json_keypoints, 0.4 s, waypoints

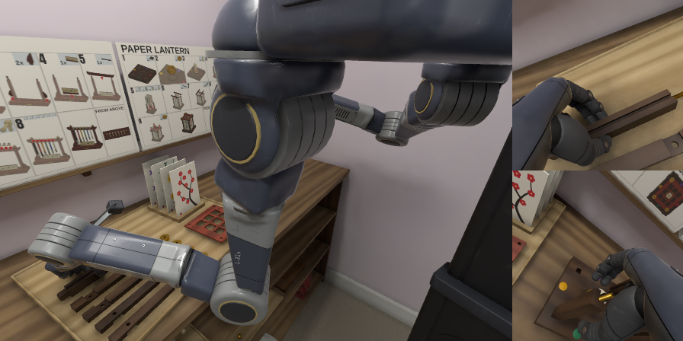R 535 -109 185, -2 1 -100, 93 37 -2, 56, tips 15 11 124, 23 82 126, 6 82 125, -10 41 65, -21 39 59. L 448 432 26, 14 -26 -95, -88 -47 -1, 17, tips 15 -30 124, 24 -62 125, 6 -62 125, -10 -40 61, -21 -40 54. Base. Camera -128 366 498, 76 -50 -41, -54 -84 3
{"right": {"points": [538.0, -110.1, 304.9, 499.9, -122.9, 185.6, 570.6, -94.9, 184.3], "thumb": [14.8, 11.2, 124.1], "index": [23.4, 82.3, 125.7], "middle": [6.5, 82.3, 124.9], "ring": [-9.8, 41.1, 65.3], "little": [-21.1, 38.7, 59.5]}, "left": {"points": [430.5, 463.0, 140.2, 431.4, 423.1, 25.5, 464.1, 440.4, 25.7], "thumb": [15.1, -30.0, 124.0], "index": [23.5, -62.3, 125.2], "middle": [6.3, -61.7, 125.2], "ring": [-9.7, -40.2, 60.6], "little": [-20.9, -40.2, 54.4]}, "base": [0.0, 0.0, 0.000]}

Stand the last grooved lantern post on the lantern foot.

{"right": {"points": [533.5, -110.4, 362.7, 497.2, -121.2, 242.7, 566.7, -90.1, 243.0], "thumb": [15.3, 10.6, 124.6], "index": [23.4, 82.4, 125.7], "middle": [6.4, 82.4, 124.9], "ring": [-9.8, 40.1, 66.3], "little": [-20.7, 38.7, 59.6]}, "left": {"points": [430.5, 462.9, 160.5, 437.9, 426.5, 45.8, 457.6, 436.9, 45.9], "thumb": [16.1, -45.1, 119.7], "index": [22.6, -55.4, 123.2], "middle": [5.5, -53.7, 122.3], "ring": [-9.7, -41.1, 57.6], "little": [-20.9, -40.2, 52.4]}, "base": [0.0, -0.1, 0.000]}
